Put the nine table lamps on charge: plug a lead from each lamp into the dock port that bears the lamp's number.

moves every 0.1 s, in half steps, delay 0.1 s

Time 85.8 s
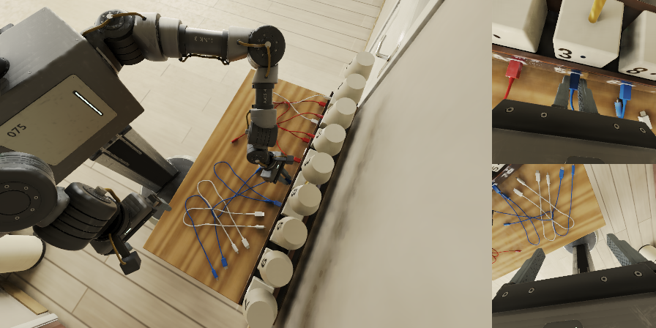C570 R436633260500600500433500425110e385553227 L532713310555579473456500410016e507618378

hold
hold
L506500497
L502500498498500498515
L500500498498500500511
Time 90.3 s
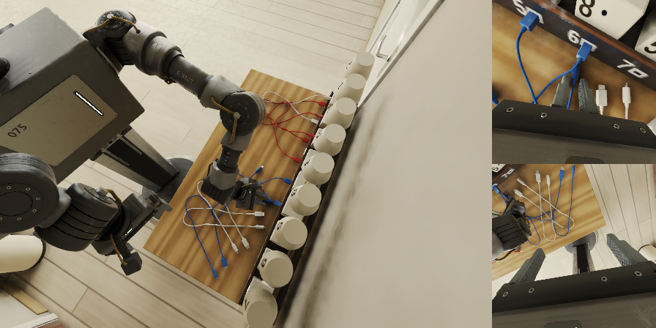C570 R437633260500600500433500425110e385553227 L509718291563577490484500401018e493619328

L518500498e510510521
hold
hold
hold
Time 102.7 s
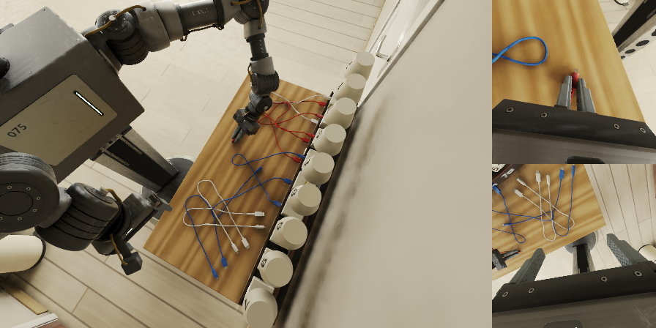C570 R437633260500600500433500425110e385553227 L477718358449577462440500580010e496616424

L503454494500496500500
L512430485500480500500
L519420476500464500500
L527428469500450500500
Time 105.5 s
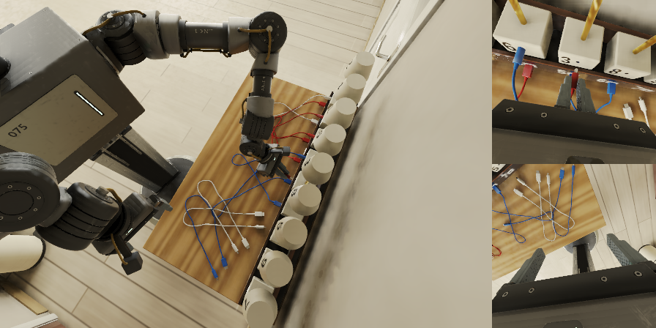C570 R437633260500600500433500425110e385553228 L529701311558577472456500410011e508613383

hold
hold
hold
hold
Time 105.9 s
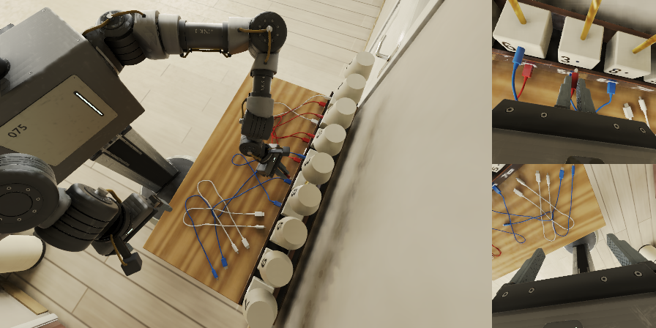C570 R437633260500600500433500425110e385553227 L528701311558577472456500410011e508613383

L502500498
L506500497
L509500495
L509500493
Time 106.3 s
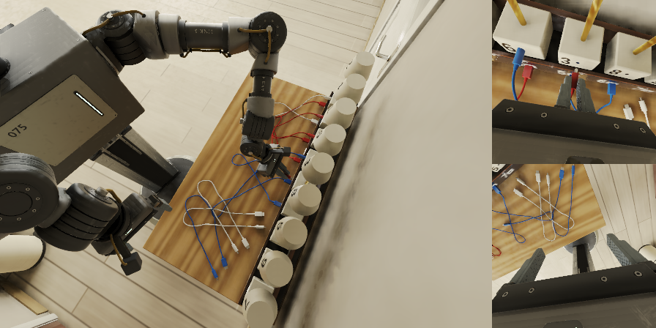C570 R437633260500600500433500425110e385553227 L529701311558577472456500410011e508613383

L509500493
L511500495
L511498495
L511498495
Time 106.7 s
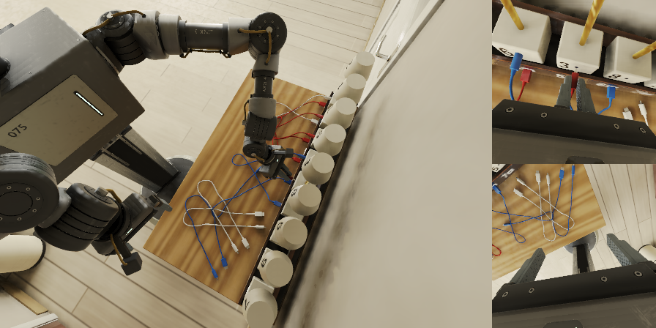C570 R437633260500600500433500425110e385553227 L531701310558577472456500410011e508613382

L511498495
L511500495
L513500493
L515500493
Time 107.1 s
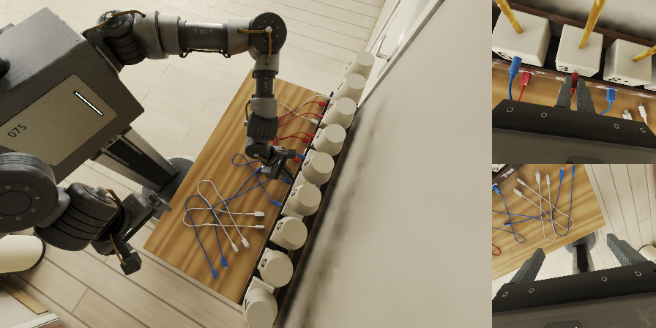C570 R436633260500600500433500425110e385553227 L533701309557577472456500410010e508613382

L517500492
L519500490
L517500492
hold
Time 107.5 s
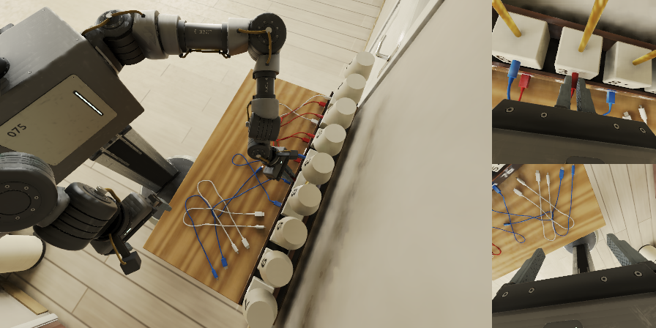C570 R436633260500600500433500425110e385553227 L534701309557577472455500410010e508613382

hold
hold
L508498497
L502498500498498496514
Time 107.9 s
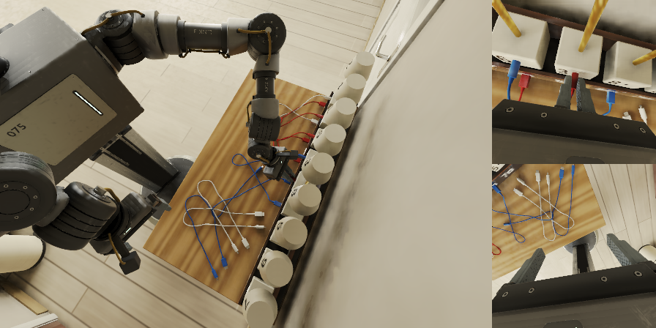C570 R436633260500600500433500425110e385553227 L534701309557578472455500410010e508613381

L502498500498498496511
hold
hold
L496496504
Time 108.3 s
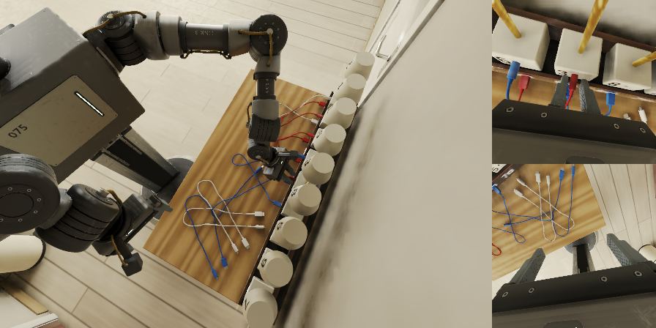C570 R437633259500600500433500425110e385553227 L534701308558576472456500410021e508613381

R500500502 L485484507
L471470505500502500500
L446456493500510502500
L423450470500520502504e502464478
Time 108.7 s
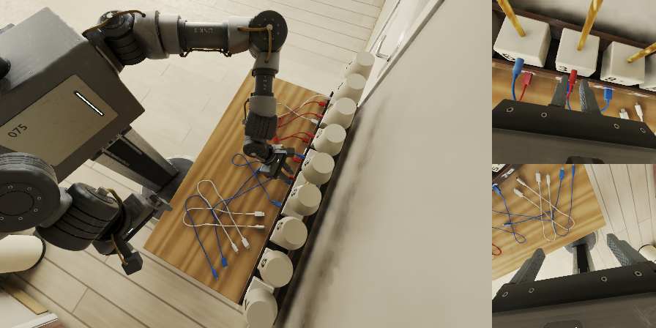C570 R437633260500600500433500425110e385553228 L530697309558576471455500411021e508612382

L410458439502526502500
R496500498 L408474414502528500507
R498500496 L414492399502528502500
L420500393502528502500
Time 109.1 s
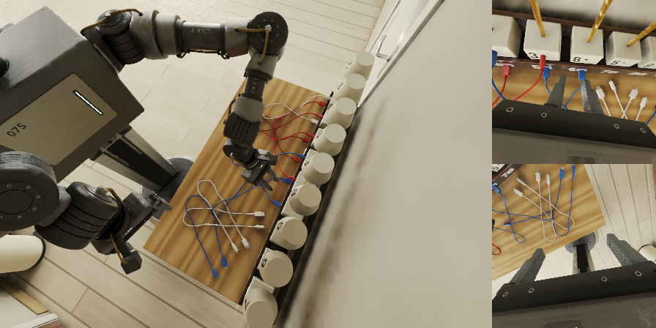C570 R436633260500600500433500425110e385553227 L513690297551577462441500420028e508607373

L424508394502526502500e482506400
L423514392502526500500e476512397
L424520394500528500500e473516409
L428528396500528502500
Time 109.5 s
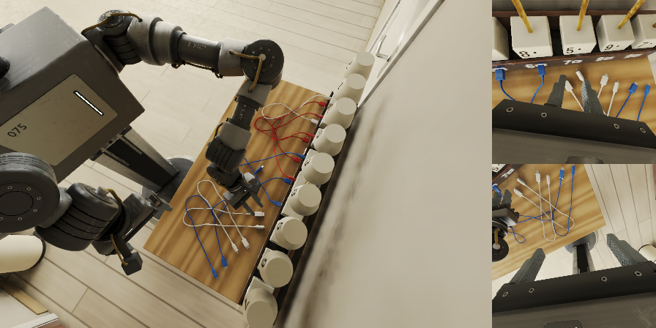C570 R437633260500600500433500425110e385553227 L499692275543578455427501432028e505608354

L436550413502528502500
L449560430502526502500
L468564461500520500500
L486552482
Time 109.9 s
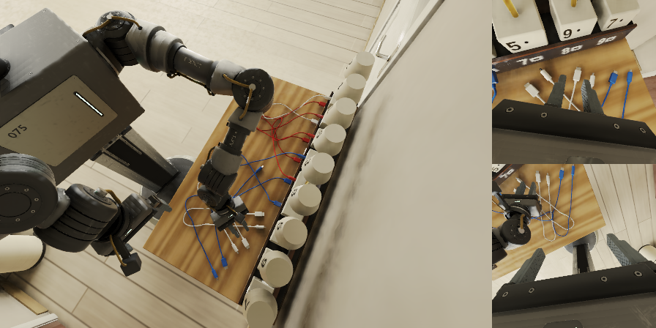C570 R437633259500600500433500425110e384553228 L487702259533579449416500446028e500615340

L496530498
hold
L502502502
hold
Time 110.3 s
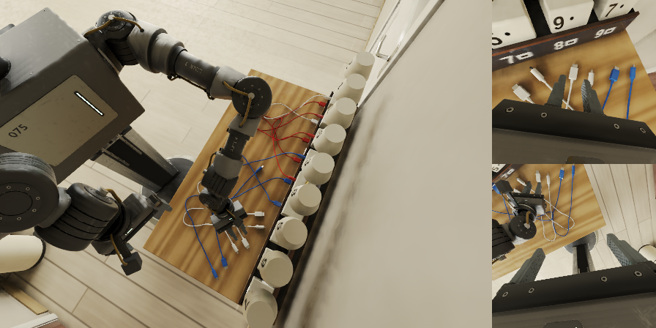C570 R437633260500600500433500425110e385553228 L486707258532579447415500448028e498621339

hold
L510514485
L517528470
L517540470
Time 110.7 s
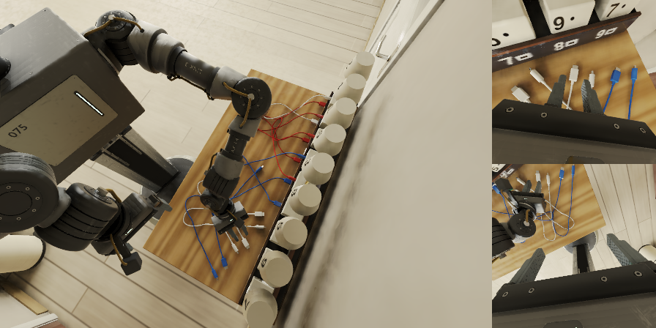C570 R437633260500600500433500425110e385553227 L487709256532579447415500448028e498621339

L510540479
L505536490
L502528496
L500518500
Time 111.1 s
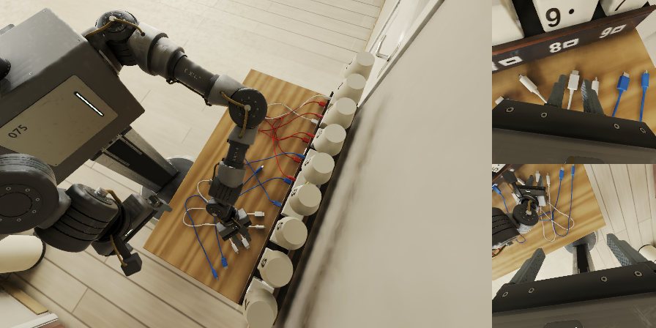C570 R437633260500600500433500425110e384553228 L489717252532579447415500448028e496627336

L500510500500500502500
hold
L500502500
hold
